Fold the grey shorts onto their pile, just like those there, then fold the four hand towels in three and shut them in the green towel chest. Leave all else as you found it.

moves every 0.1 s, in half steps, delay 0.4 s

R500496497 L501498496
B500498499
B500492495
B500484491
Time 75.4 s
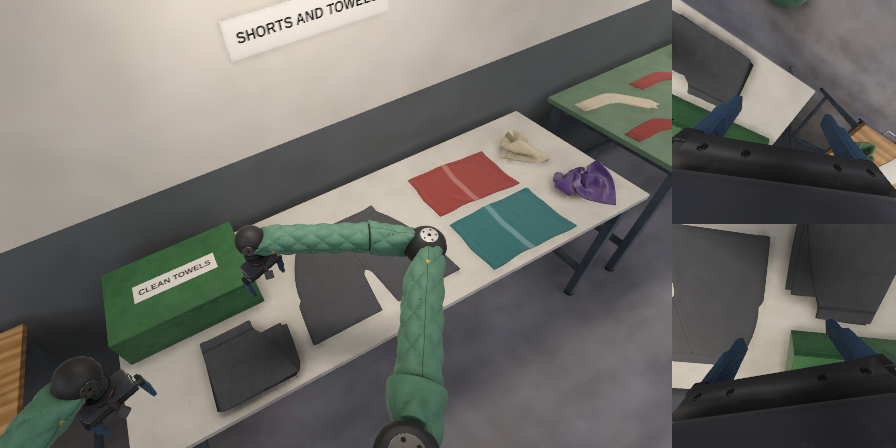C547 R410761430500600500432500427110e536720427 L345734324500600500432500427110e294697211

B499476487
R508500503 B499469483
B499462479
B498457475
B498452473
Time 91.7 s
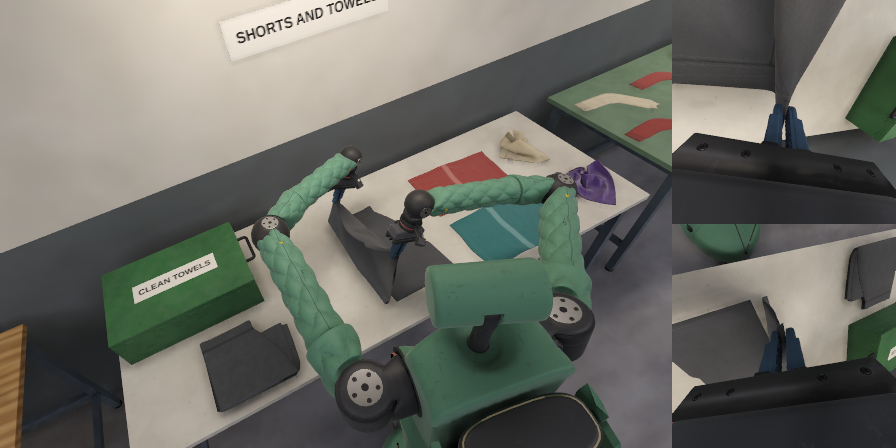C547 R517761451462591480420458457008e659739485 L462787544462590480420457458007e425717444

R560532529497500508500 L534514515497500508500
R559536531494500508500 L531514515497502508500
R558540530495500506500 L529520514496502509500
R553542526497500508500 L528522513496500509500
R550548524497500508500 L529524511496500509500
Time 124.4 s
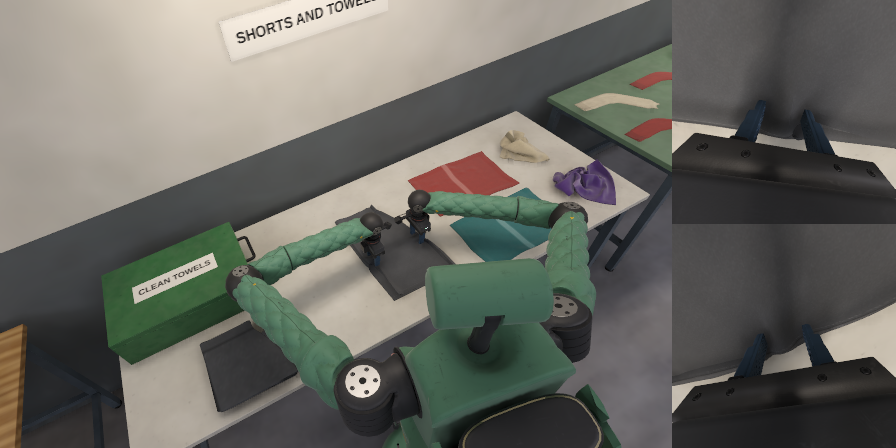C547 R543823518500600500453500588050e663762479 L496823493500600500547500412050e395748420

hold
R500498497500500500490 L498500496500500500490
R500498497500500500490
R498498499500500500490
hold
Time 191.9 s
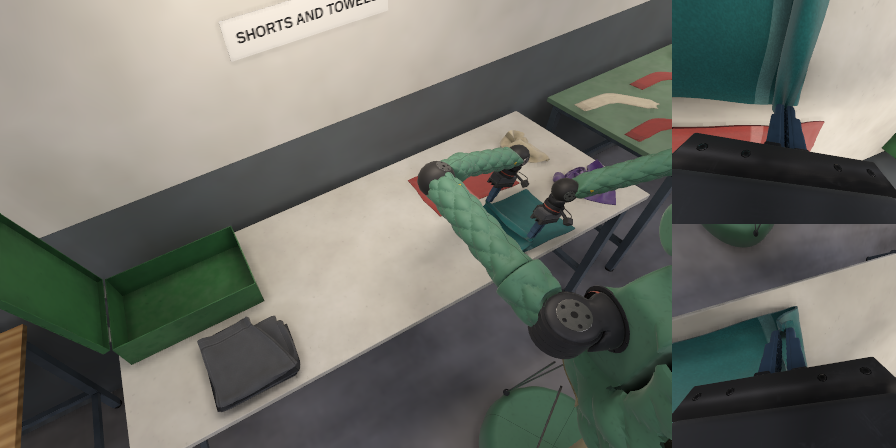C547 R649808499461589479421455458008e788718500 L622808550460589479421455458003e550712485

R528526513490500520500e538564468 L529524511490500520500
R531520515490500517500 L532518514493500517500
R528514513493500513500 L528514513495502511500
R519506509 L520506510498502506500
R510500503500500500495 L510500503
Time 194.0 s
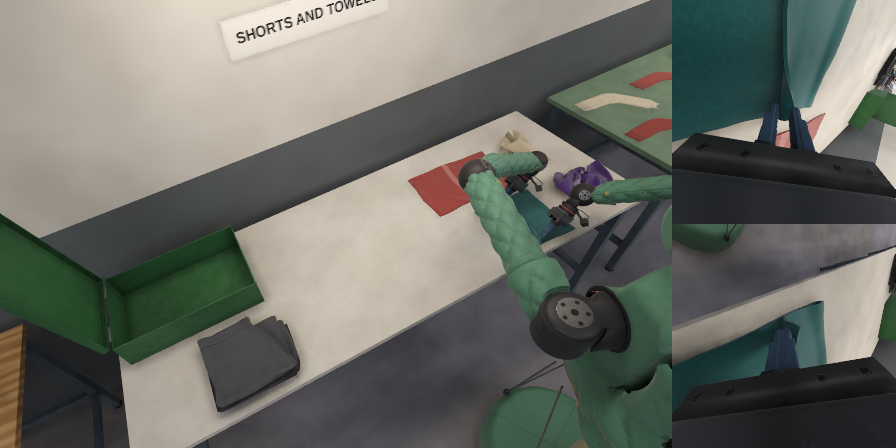C547 R663819506438571467437429467000e811741484 L634818557438571467437429467017e585723497

R543450519514500473509e498434506 L544450522514500473506
R539444518517500470500 L539444521517498470500
R537444517515500469509 L539446518517500470505
R539442518516500467500 L539444518515500469500
R540442519516500467507 L540444519515500469505
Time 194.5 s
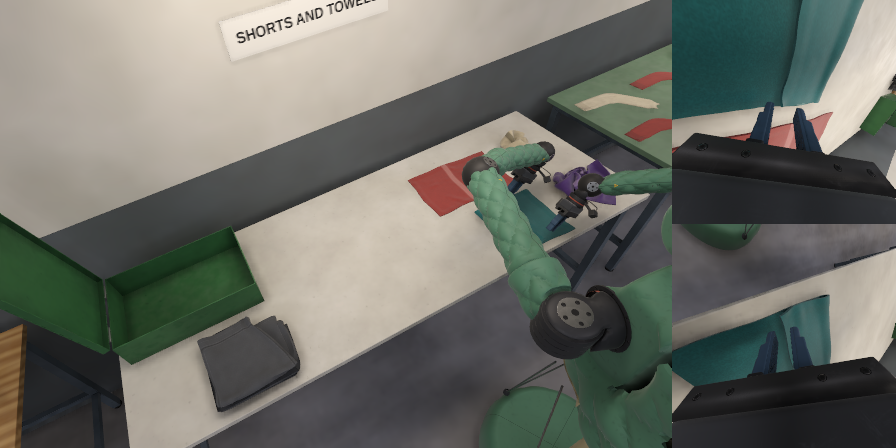C547 R674811512449581473428442462027e815728483 L646810563449582473428442462034e585718497

R540446517516500467500 L540448519516500467500
R538452515515500469500e481446509 L539456518515500469500
R537464517516500467500 L537466517515500469500
R534478515515498469500 L534478515517500470500
R525486510512498477500 L525488510512500477500
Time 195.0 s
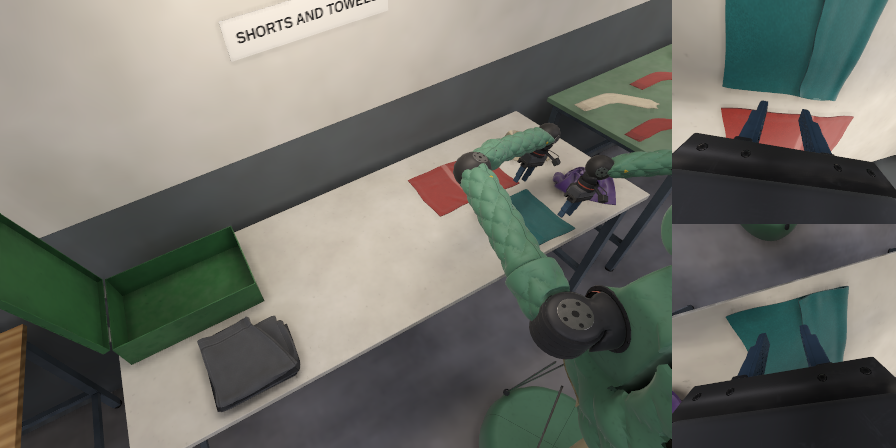C547 R685796517474596487415470456044e814711482 L657796569474596486415471455045e577713495

R516492505506500485500 L515492506508500486500
R509494501503500492500
R501496498
hold
L498496496
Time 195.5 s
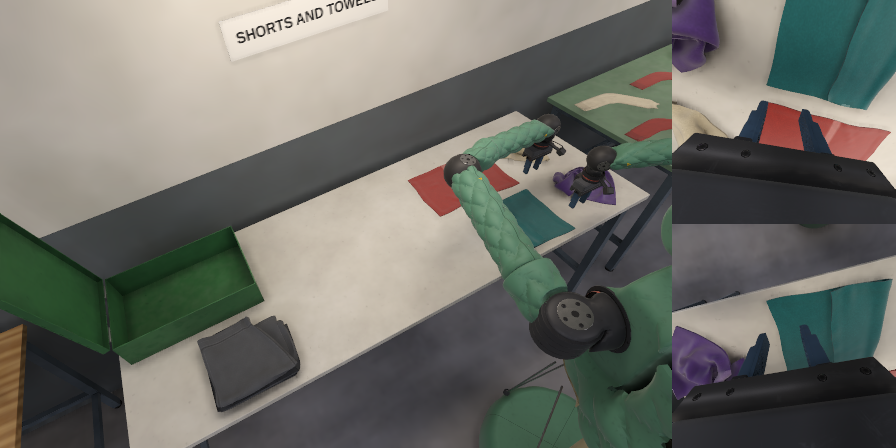C547 R694789522498600499412498453044e811701483 L666789574498600499411498454045e571714493

hold
hold
R497498498 L497496498
R494498495 L495496496
hold
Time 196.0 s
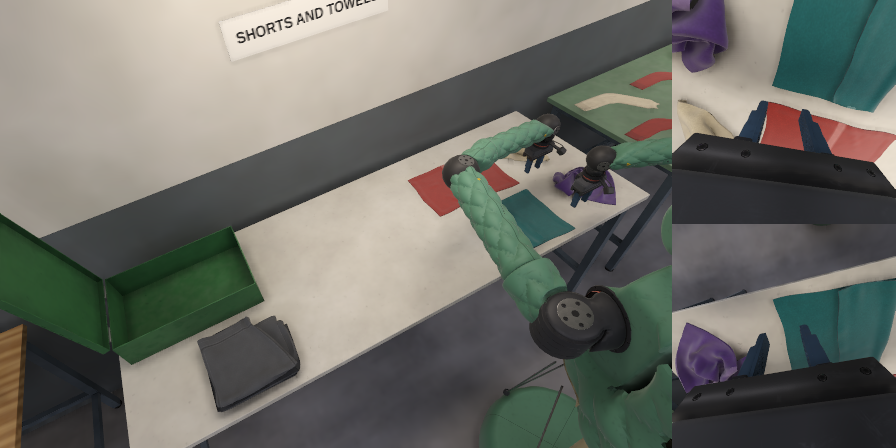C547 R695789522500600500412500453044e810701484 L667789574500600500412500453045e570714493

R497496498
hold
hold
R498508496 L498510496
R496524495 L499526494
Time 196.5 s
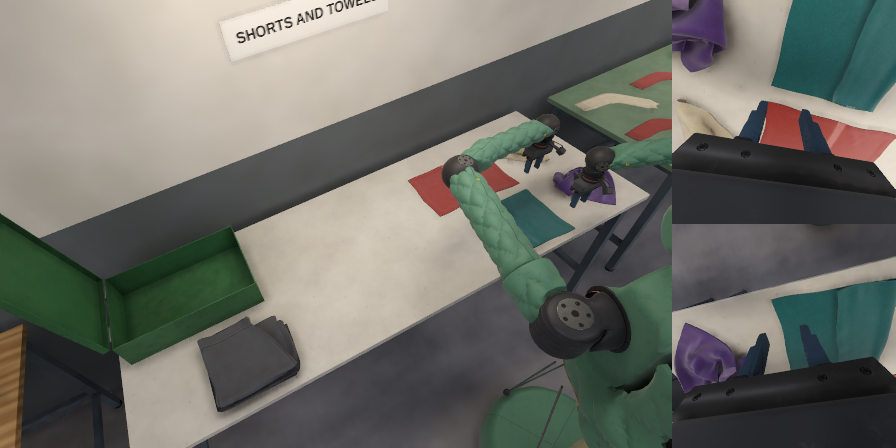C547 R694789522500600500412500453044e810701484 L666789574500600500412500453045e570714493

R497550493e487524515 L497550493
R499572492 L499572492
R498584489 L501584491e520552507
R498578489 L501576491
R499556492 L500556493
R497536493 L499536494
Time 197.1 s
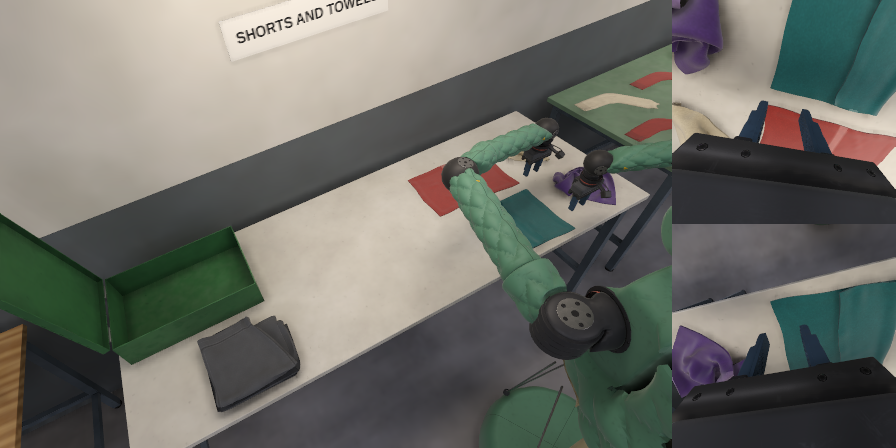C547 R694795521500600500412500453044e809703485 L666795573500600500411500453045e570717493

R496528495 L499528494
R498530496 L498528496
R500532497 L497532498
R498530499e483516513 L498530499
R498522499e487510511 L500522497
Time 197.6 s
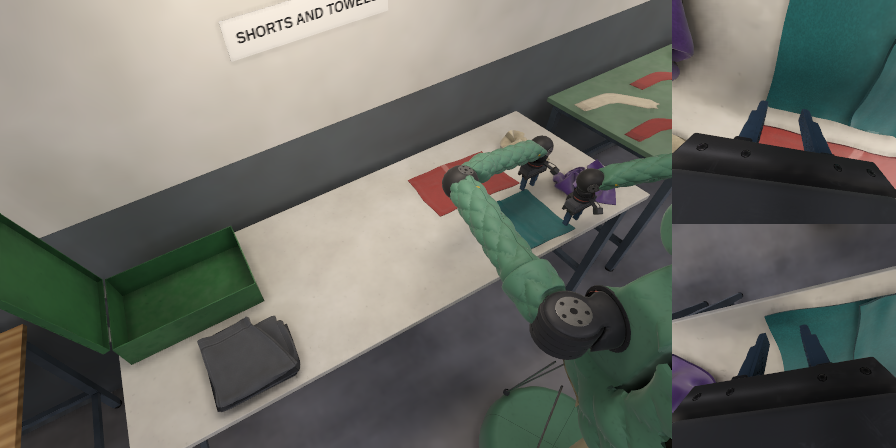C547 R694813520500600500412500453044e807712488 L667813572500600500411500453045e572726494

R498512499e493514507 L500512497
R500508497e494516505 L500508497
R498506496500500500493 L500504497501500498492
L497502498
R495502496500500500490 L495502496500500500490
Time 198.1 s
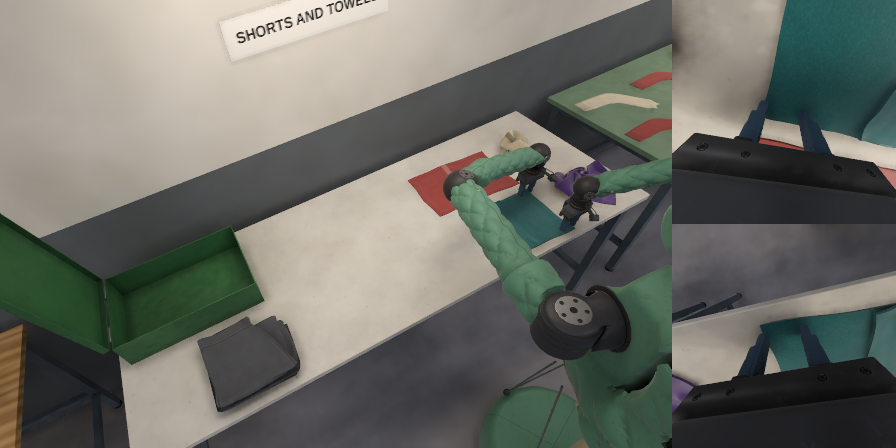C547 R694822520500600500412500453044e805716490 L667822572500600500412500453045e573731494

R494502495500500500490 L494502495500500500490
R494502495500500500490 L492502494500500500490
R494502495501500498492 L491502496500500500493
R492500494501500498490 L491502496500500500490
R490502493 L489502495
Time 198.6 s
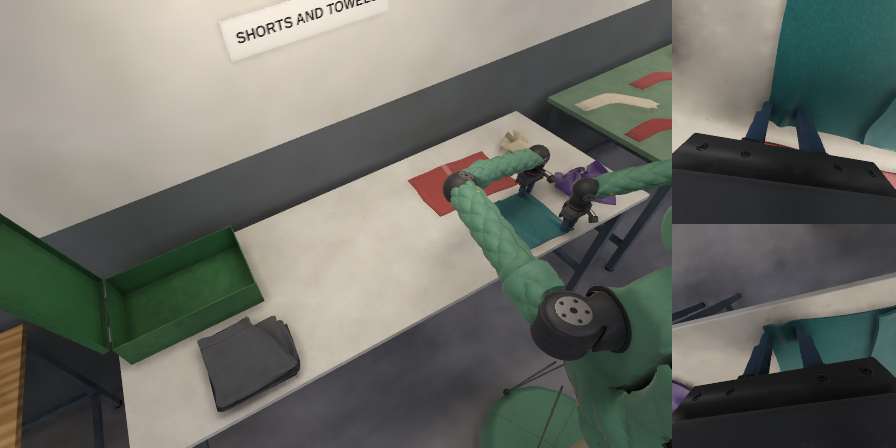C547 R693823519500600500412500453034e805717490 L667823572500600500412500453035e573732494

R490502493498500499493 L489502495500500500493
R490500493498500499493 L489502495
R492502494500500500500 L490502493
R493502493 L490502493
R491502491 L490502493
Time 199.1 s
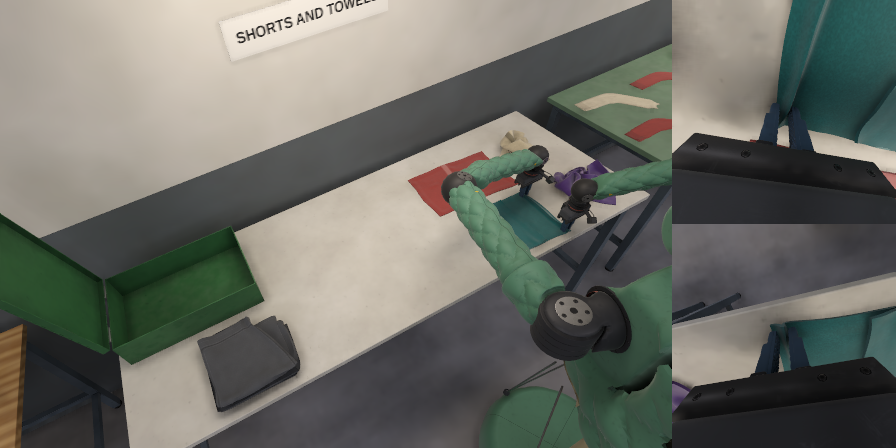C547 R692823518500600501412500453006e803717491 L665823571500600500411500453007e570732493

L492502494
R494502495 L494502495
L495502496
R496502495 L495502496
hold
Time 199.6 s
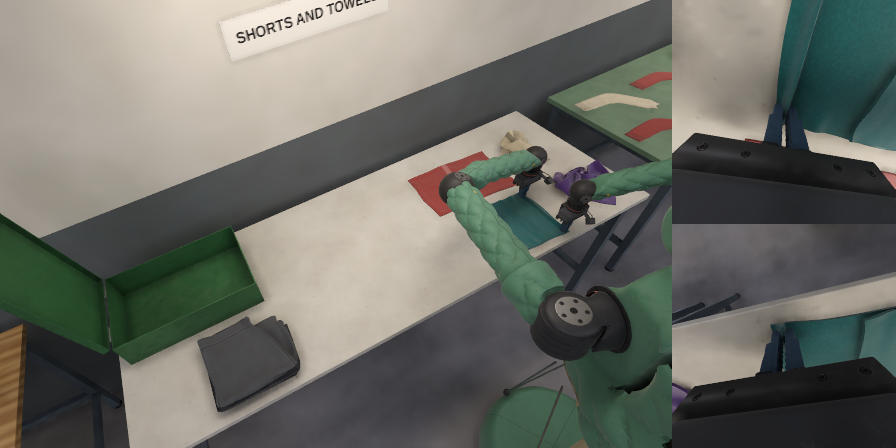C547 R690823518500600501412500453006e802717492 L664823570500600500411500454007e569732493

hold
R496496495 L492496497
R490488493 L489488495
R483474490 L481474491
R475460487 L475460487
R470458483501500498500 L470456483501500498500
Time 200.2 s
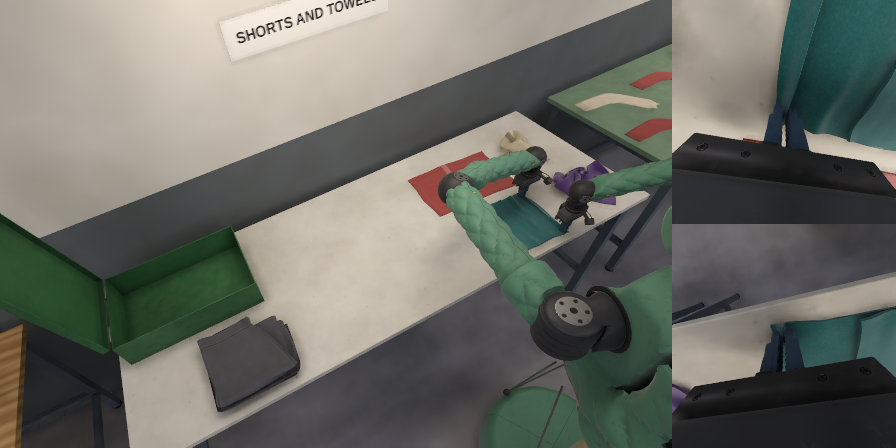C547 R689823517500600500412500453006e802717492 L663823570500600500411500454006e568731492

R467462481e464482519 L467462481
R466464483500500497500e463482520 L463464483500500497500
R465464484 L466464483500500497500
R466464483502500497500 L466464483502500497500
R467466481502500497500 L466466483502500497500
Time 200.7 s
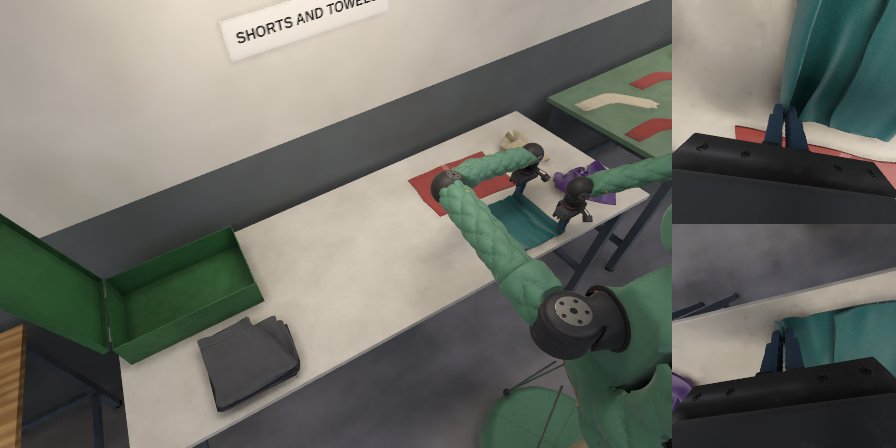C547 R684816515501600501412501453006e799714494 L657816567501600501412501453006e562727490

R464468481503500492500 L464466481503500492500
R464472481505500486500 L464472481504500488500
R461482482509500481500 L461484482509500481500
R463494483512500474500e403478538 L463494483512500474500e432526461
R465506484515500469500e385480540 L463506483514500468500
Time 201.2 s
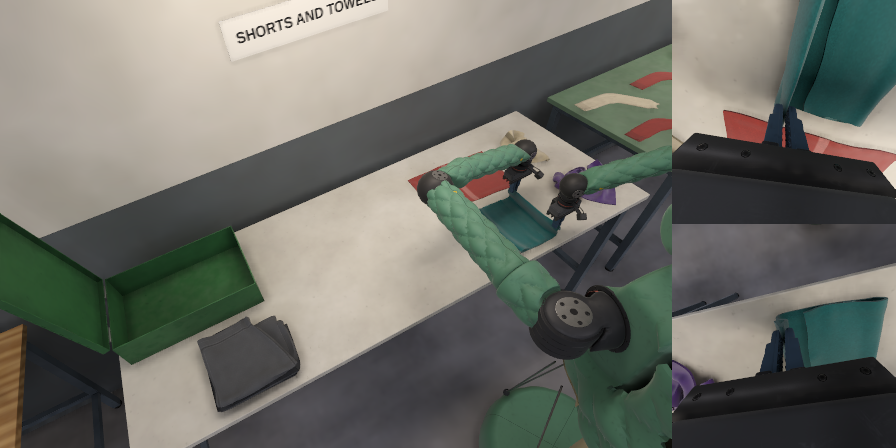C547 R674806510505600502412505454006e789707499 L647806562505600503412506454006e547722484

R467516484515500466500e374484537 L467516484515500466500
R472522484514500468500 L472526484515500469500
R473526486514500468500 L475526484515500469495
R473526486515500469500 L476526485514500468500
R475528484515500469500 L476528485514500468500
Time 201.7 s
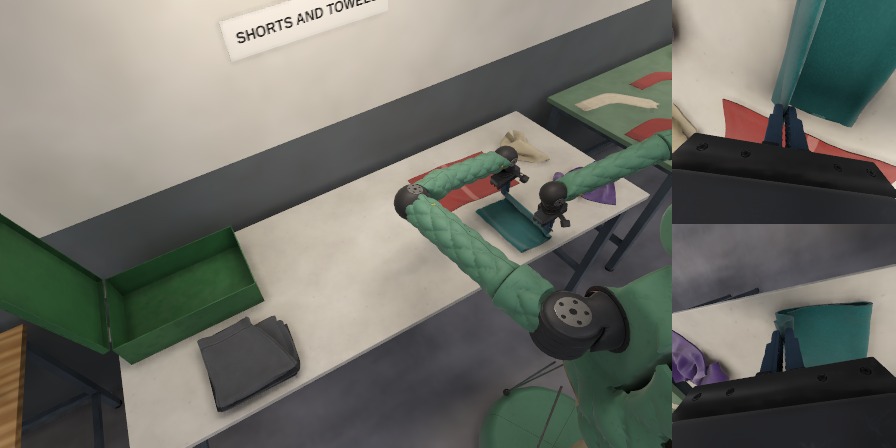C547 R666805506525596512415528455006e769701506 L638805558525596512415528455006e531725474

R475526484514498471500 L475526484515500469500
R473524486514498471500 L473524483514500471500
R470520483510500475500 L470522483512498477500
R469518482507500483500 L470518483509498481500
R476512485504500491500 L476510485505500489500
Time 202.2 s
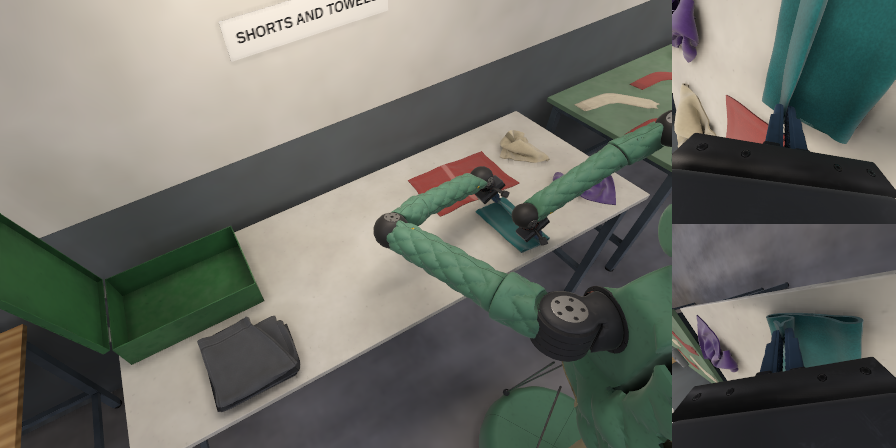C547 R658813503552582524428557461005e737700512 L631813555551582524427557461004e513740459

R485504489502500497504 L485504489502500497510
R495498496502500501500 L496496495502500501505
R503494500503500502507 L503494500502500501512
R507494500503498502500 L504494501503500500500e507502507
R504494501503498502508 L506494499503498500516
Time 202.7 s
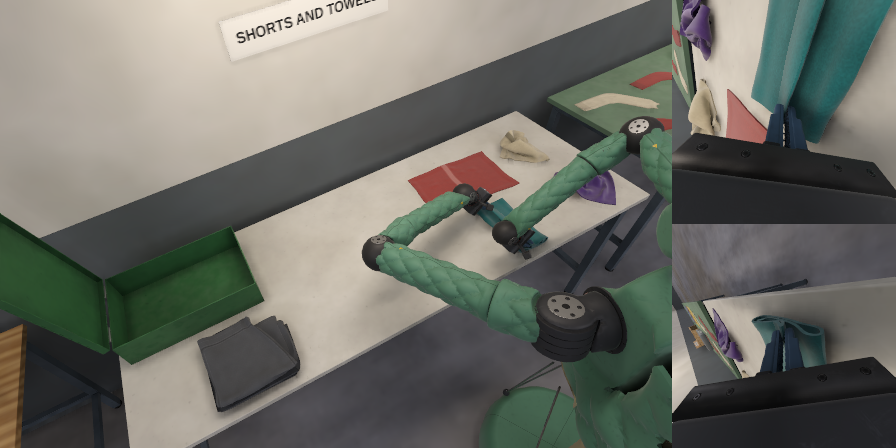C547 R650818499565570530439571465005e713705512 L623818551564570530438571466004e503751446

R504494501503498502500 L506492499503498502500
R503492500 L504492498
R496490495500500503500 L496490495500500503500
R484486488498500506505 L484486488498500506504
R462476477495500511500 L464474479495500511500
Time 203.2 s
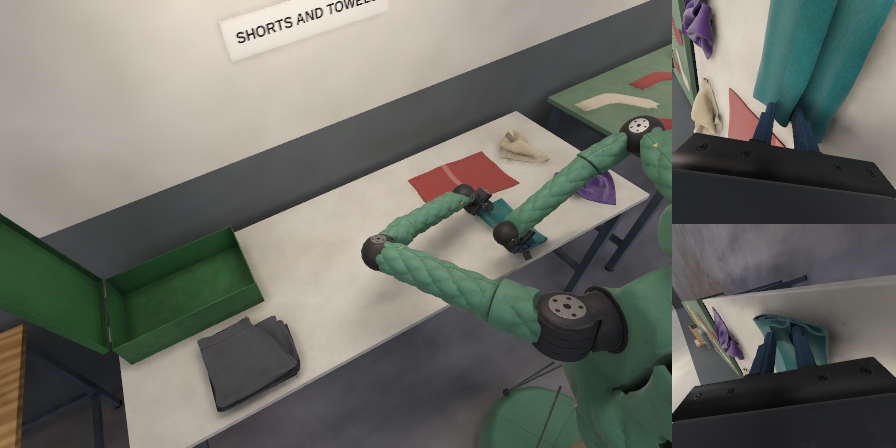C547 R650817499563571532438571467024e713704512 L623817551563570533438571467024e503749445

R448464470494500515505 L450464471491500516506
R455454470490500520500 L452454475490500520500
R469448478487500525507 L464446481487500525506
R485440487484500528500 L479436492485500531500
R495436489485500531506 L490432500484500533507e527436544
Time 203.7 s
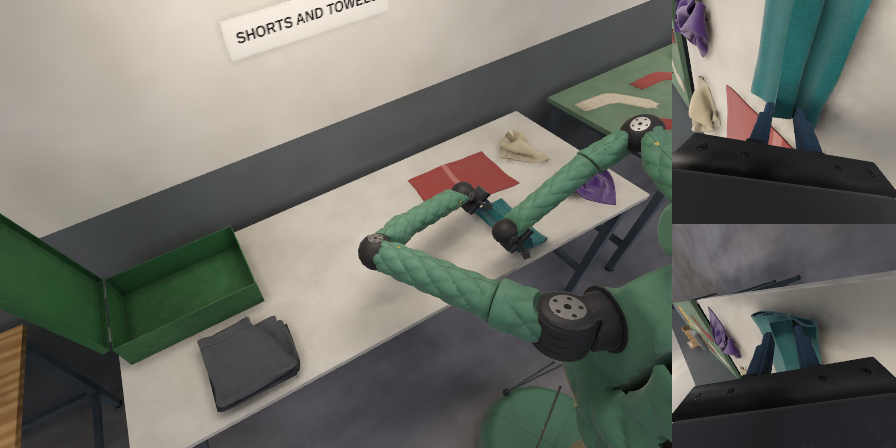C547 R643812496557576530433565464034e712703512 L616813547558576530433565464034e499744441

R497432490484500533500 L492432501484500533500
R497432490482500531503 L490432500482500531503
R508436496484500528500 L494436501483500530500
R525444503487500525500e601500490 L505446504486500527500
R540446509487500525500e609502483 L515456506487500525500
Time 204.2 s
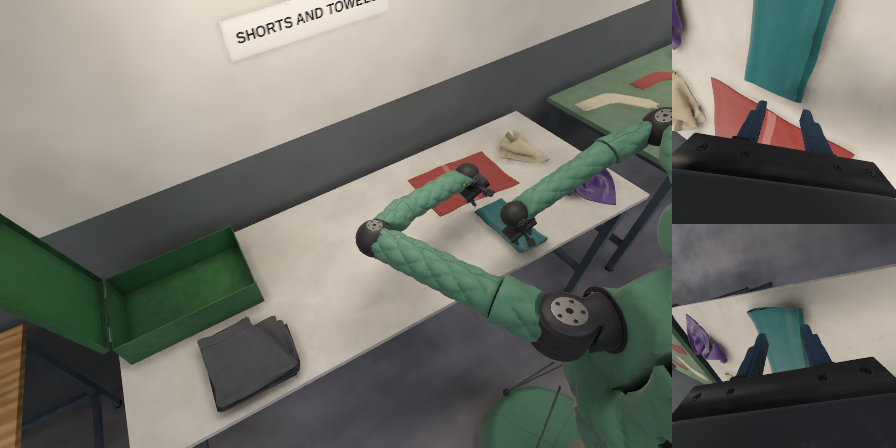C547 R638799492538590521420543458047e726698512 L609799545538590521420543458047e500731445

R549450514489500522500 L523462509488500523500
R554450517489500522500 L525464510488502523500
R553454516489500519500 L523466509489500522500
R541464512492502514500 L516474505493500517500
R521478505496500509500 L509482501496500509500
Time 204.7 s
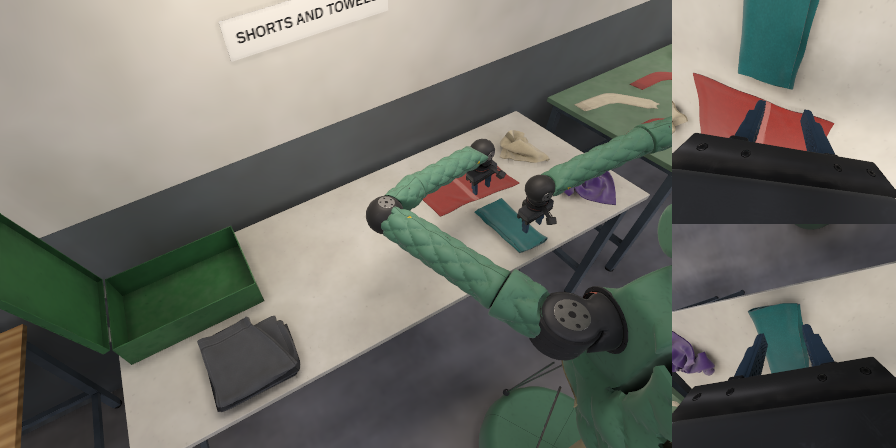C547 R643783493514599508413516454050e752696509 L609785547515599508413517453050e509717456

R507488500 L503492500
hold
hold
hold
hold
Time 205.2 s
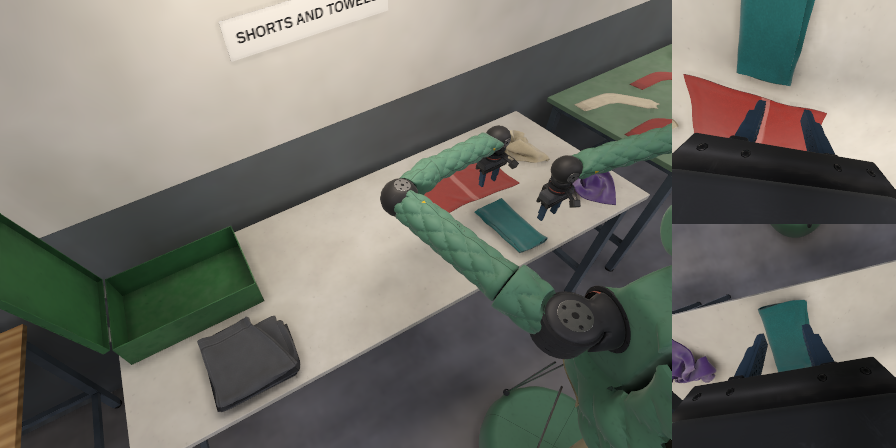C547 R653774496500600500412500453050e777698502 L614779549500600500412500453050e520709465

hold
R504496498 L504496498
R506496499 L506496499
hold
hold
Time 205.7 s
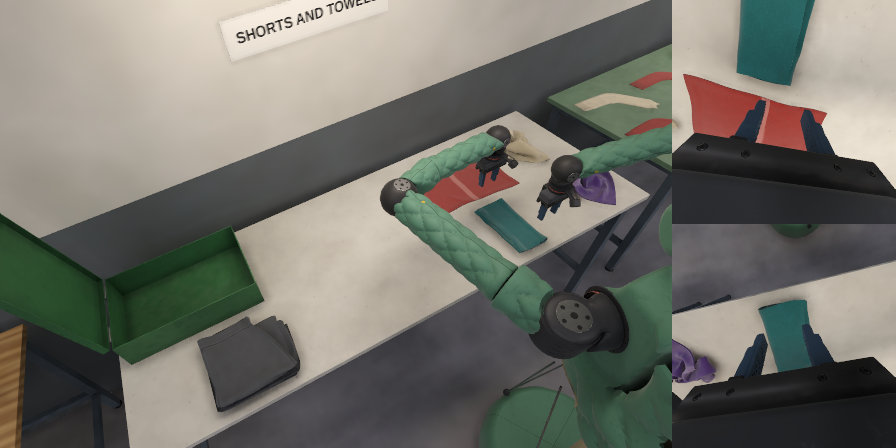C547 R653774496500600500412500453050e777698502 L614779549501600500412501453050e520709465

hold
R501502498499506502500 L502500497499496502500
R501506498499512502500 L504504498499488502500
R502514501500522503500 L508512499499478502500e518506516
R499522502500532503503 L510518500499470502503
R499526502500536503500e496516505 L511520498497466500500
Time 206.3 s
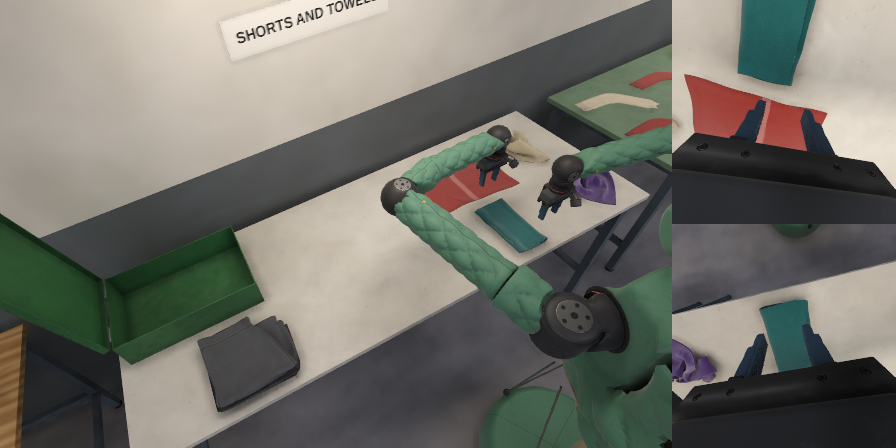C547 R654774497500600500411500454050e778698502 L614779549500600500412500452050e520709466

R499524504502536504500 L511520498497464500500
R499524504502536504500 L511520498497464500500
R499524502500534503500 L511520498497466500500
R499524502500534503500 L510520500496464502500
R499524502502534504500 L510520500498464503503
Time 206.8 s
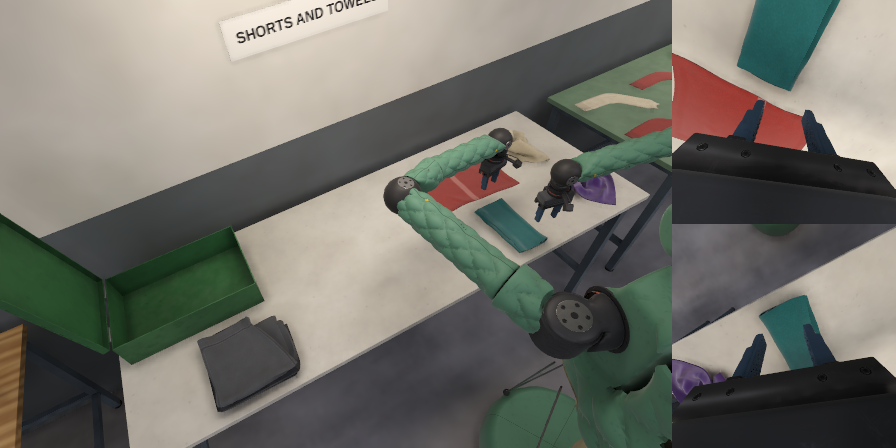C547 R653780498497600501402498481053e778701503 L617785549500600497429498430053e523710468

R499526504502536504503e495518504 L511520498499466502500
R499524504500536503500 L511520498497464500500
R500524503500536503500 L510520500497464500500e521516518
R499524502502536504500 L510522500497464500500e521514515
R498524503502534504500 L511522498497466500500
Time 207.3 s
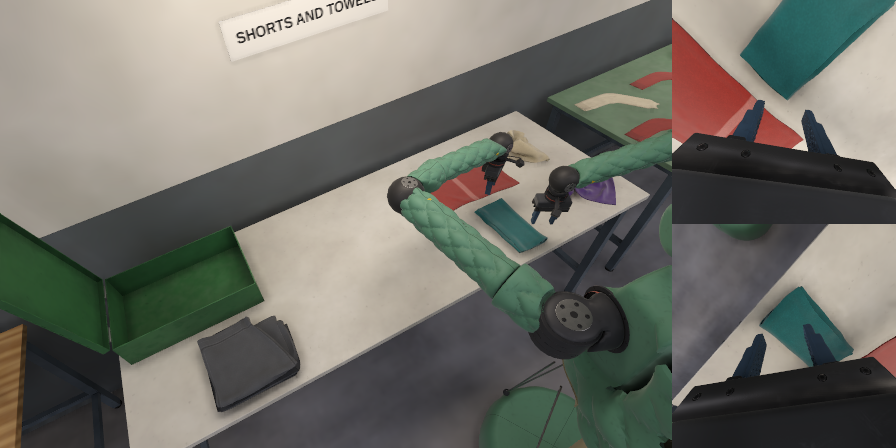C547 R653788499495600503401495514053e778705503 L620791550500600494456495411056e526713471

R500528503500534503503 L511522498497466500500
R499522504502536504500 L512516501499464502503
R499526502502536504500 L511522498498464503500
R499524502500536503500e491520506 L511520498497466500500
R500526503500536503500 L510520500497466500500
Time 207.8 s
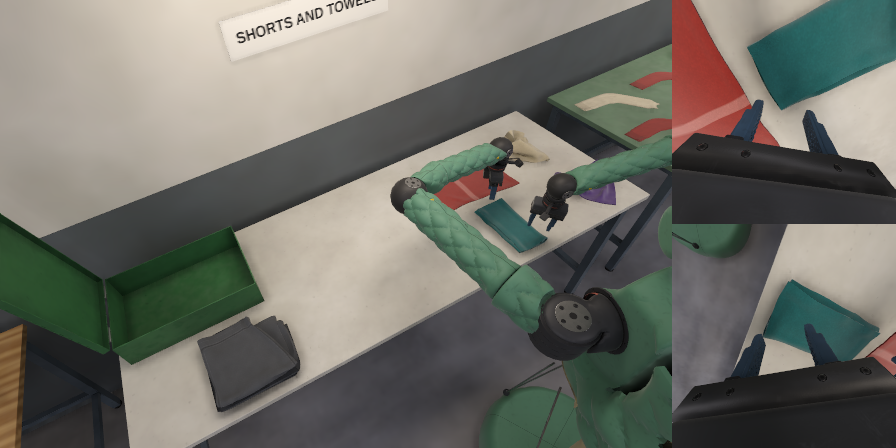C547 R653795500494600505410492542059e778709504 L622797550501600492484492402056e528715472

R499524504503534502500 L510520500497464500500
R500526503502534504503 L511522498497464500500
R498524503500536503500 L512518501499466502500
R498524503500534503500 L512518501499466502503
R499516502500524503500 L508514499497474500500
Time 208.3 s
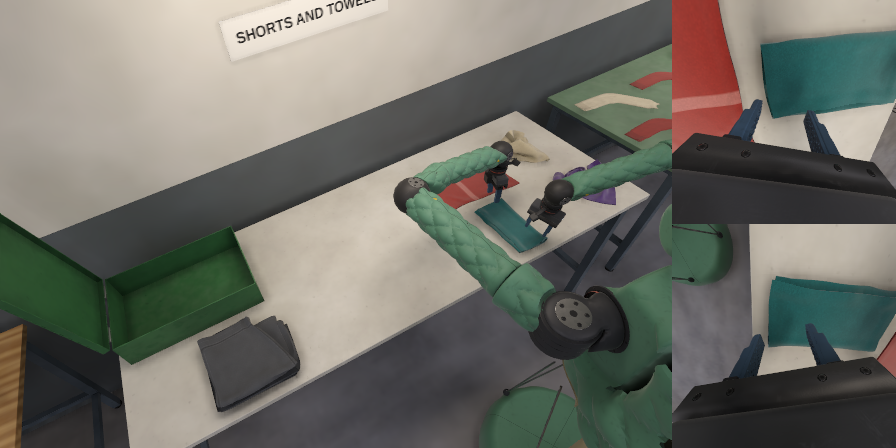C547 R652803502494599509432489572059e777715505 L625804550504599489521489403059e531719475

R500512500502516501500 L504510498497484500500
R501522498 L502522497
R500538497e491526506 L500538497
R501546498 L500546497
R501544498 L500542500
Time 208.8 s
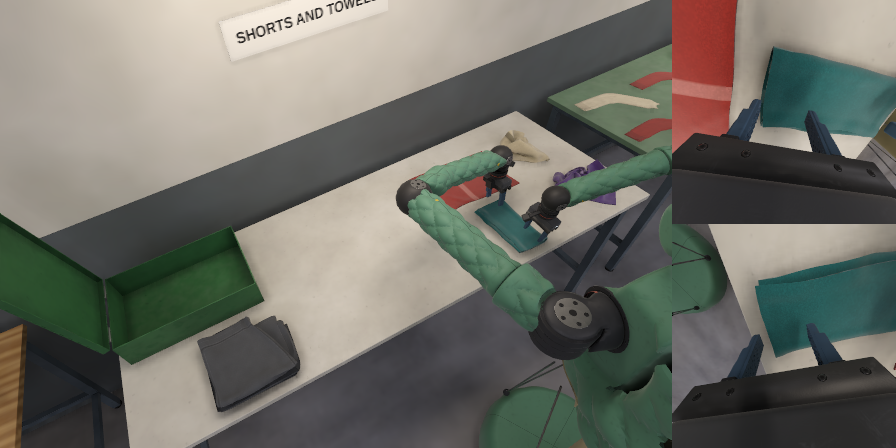C547 R652809503494599511453487588062e776721505 L627809551506599488546487412062e533722476

R501532498 L501532498
R500518497 L502518497
R500512497 L501510496
R500510497 L500510497
L500506500502500501497
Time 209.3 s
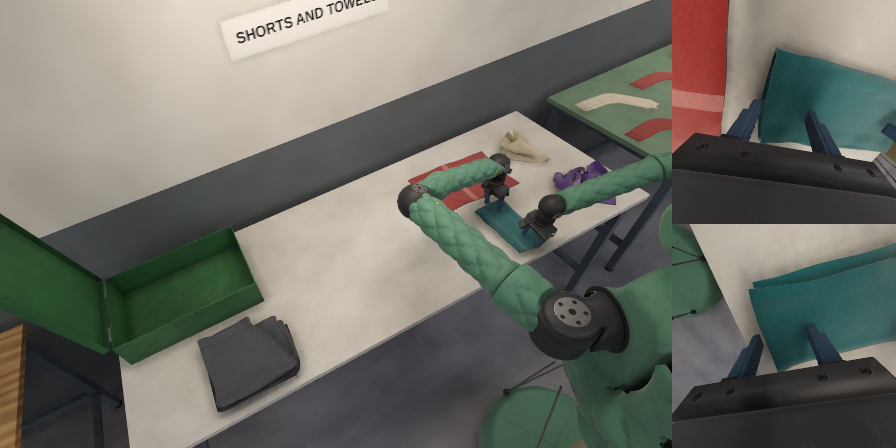C547 R652820503494599511454487588062e775727506 L627820551506599488546486412062e534728477

R501500498 L501502498500500500490
R501500498 L500502497500500500490
L500502497500500500506
hold
hold
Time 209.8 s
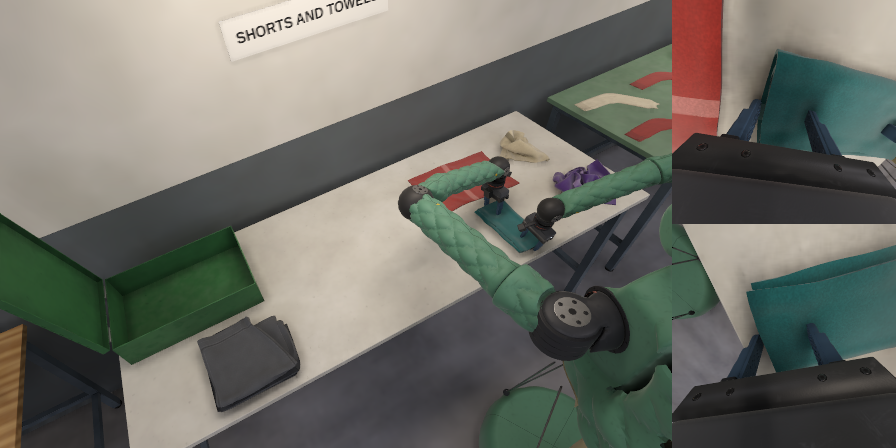C547 R652822503494599512454487588062e774728506 L627822551505599488546487412062e534729477

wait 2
R500500500500500500493 L500502497498500499490
R499502502502500501486 L501502496498500499490
R498502503503500502500 L502502494497500498490
R499500502505500504490 L503502492494500498490
R498500503506500502490 L504502491494500498490
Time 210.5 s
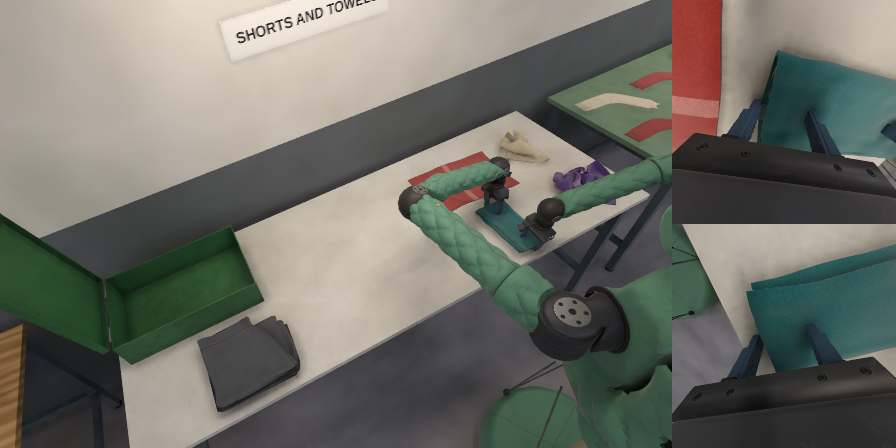C547 R652823503494599512454487588062e774729506 L627822551506599488546487412062e534729477

R499502502504500501494 L504502491494500498490
R498500503504500501500 L501502491495500496490
R498500503505500504492 L503502490495500496490e511514505
R498500503505500504500 L505502489492500497490e514512508
R498502503504500501493 L504500491492500497490
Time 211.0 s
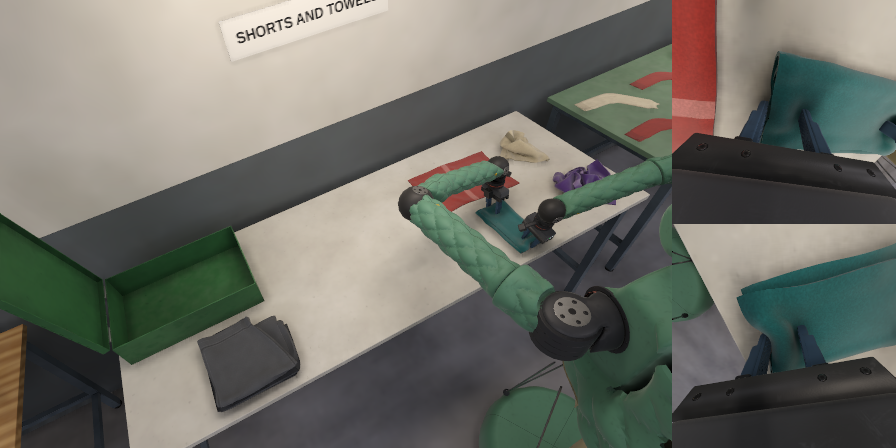C547 R651823505492598516454482587033e775729506 L628822550507599485546483413042e534730477

R498502503506500502500e496504502 L504502491494500498500
R498500503505500504490 L503500492495498496490
R498502503505500504490 L503500492495500496500
R498502503506500502493 L503500492495500496493
R498502503504500501493 L503500492496500499493
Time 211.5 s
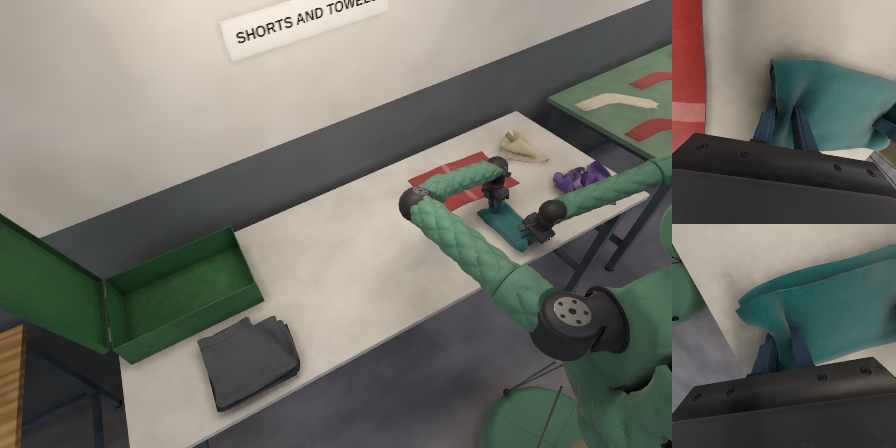C547 R650822506489597520455477586020e775729506 L629822548510597479545477414022e535731477

R498502503502500501494 L502500494497500500495
R499502502502500501494 L501500496498500499495
R500502500500500500495 L501500496498500499495
hold
hold
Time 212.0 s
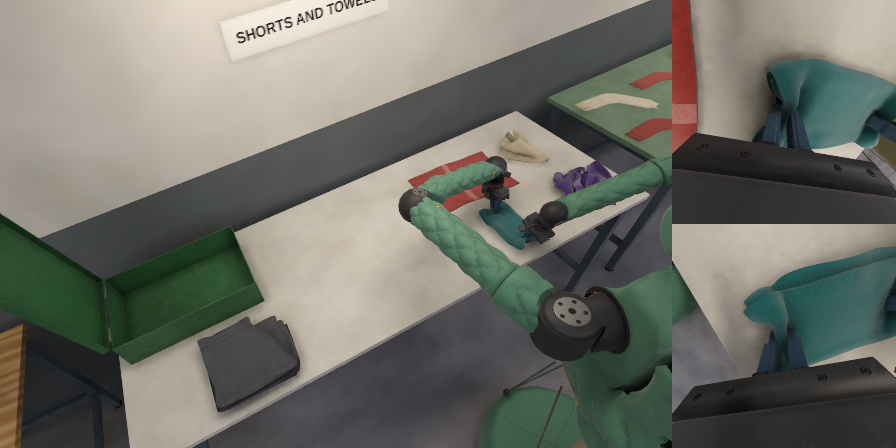C547 R650822507487596525455472585011e776729505 L630822547512596475545472415010e535732477

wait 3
R498498499 L500496497
R498490499 L501488496
R500478500 L501476496
R500466500 L502464497
R498458499 L502458497
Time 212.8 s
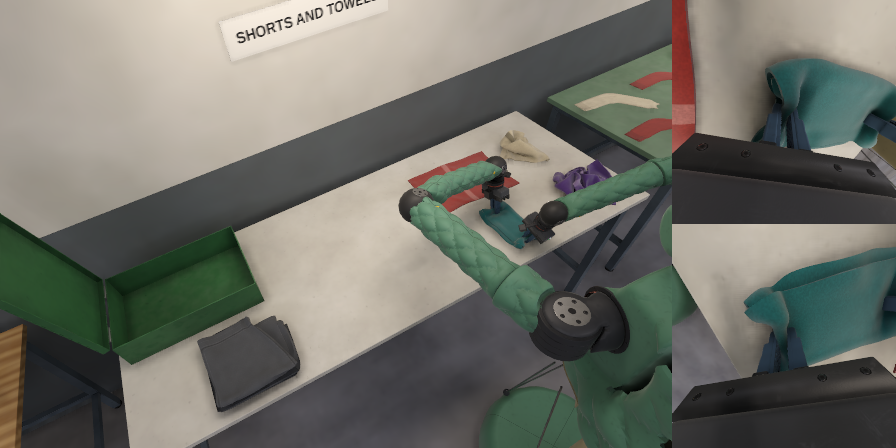C547 R650822508487596524455472585011e776729505 L630822547513596475545472415009e535732477

R498458499 L502458494
R498458499 L501460496
R498460499e500478500 L500462497
R500470500 L501468498
R500482500 L501478498
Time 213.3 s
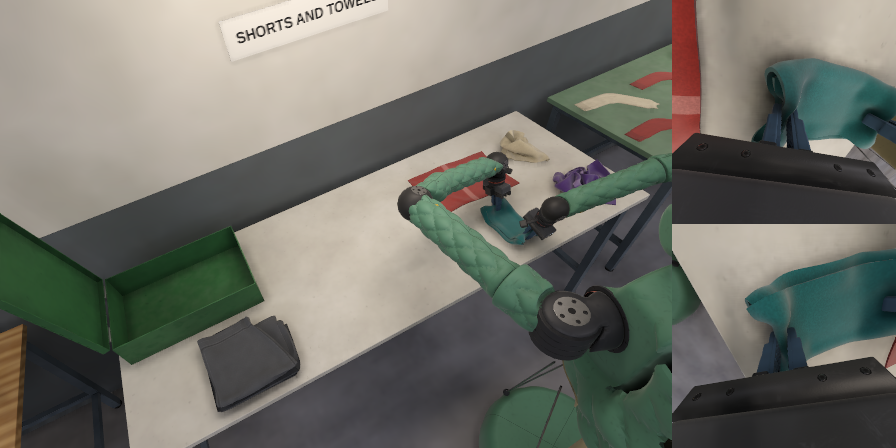C547 R650815508487596524455472585011e777725505 L630815546513596475545472415009e533728476

R500492497
L500496497
hold
hold
hold
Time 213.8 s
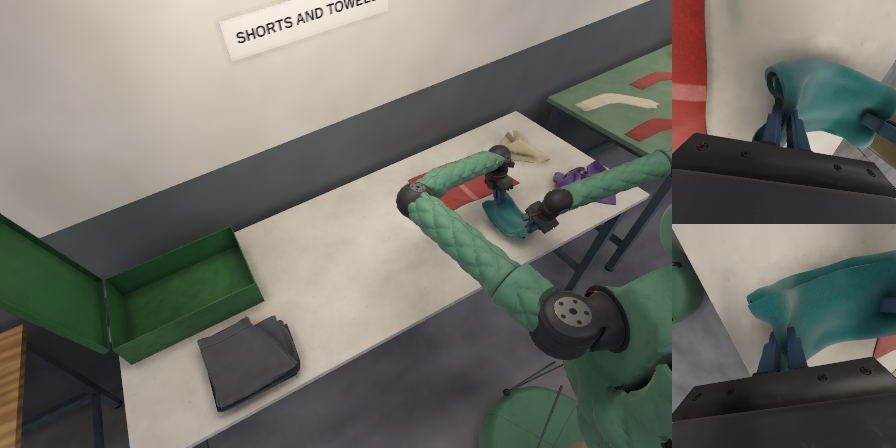C547 R649808508487596524455472585011e777720505 L630807546513596475545472415009e533725476

hold
hold
hold
L500498497
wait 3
R496492505502498501500 L493492503500496500500
R494484515502492501500 L483484507500490500500
R490474527500482500500 L468472514500482500500
R486464539500474500500 L456464520500474500500
R485460548500472500500 L451460524500470500500
